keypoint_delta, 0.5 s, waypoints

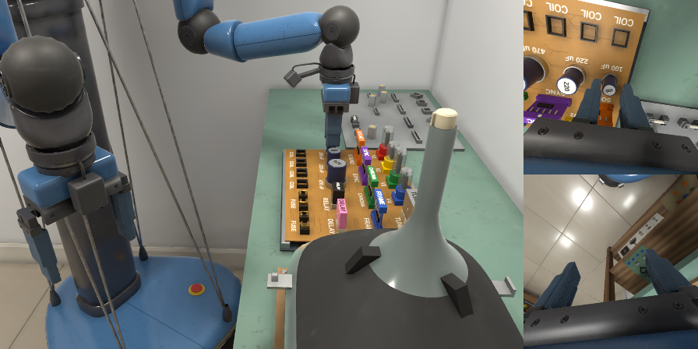R -221 360 438, 0 100 0, 66 0 75, 94. L 141 408 851, 1 100 -1, 7 1 100, 29. Base. Camera 1221, -1 51 86, 100 2 0

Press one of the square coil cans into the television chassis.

R500500501500499498499500499 L539474576500499502500500502 B500499500
